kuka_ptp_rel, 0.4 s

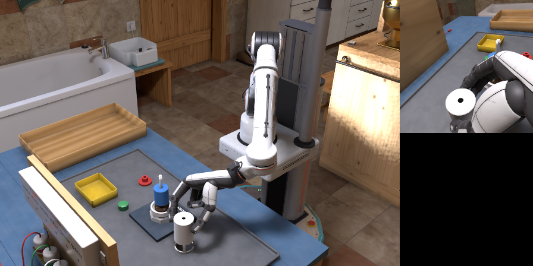R joints -43 28 97 -83 73 149, 681 288 105, 65 14 -75, 21 -98 0, 52, tips 22 28 176, 34 102 178, 9 102 178, -14 60 80, -31 60 72. Torso joints 374. Base. Camera 1261 1040 972, -55 -66 -51, -76 65 0

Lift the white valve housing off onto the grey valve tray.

PTP_REL {A1 -0.04, A2 0.11, A3 -0.31, A4 0.08, A5 0.43, A6 -0.21}
GRIP(57.6)
SET_thumb({thumb_x 0.4, thumb_y -13.1, thumb_z 1.3})
SET_index({index_x 1.0, index_y 7.5, index_z 0.5})
SET_middle({middle_x 0.1, middle_y 8.7, middle_z 1.3})
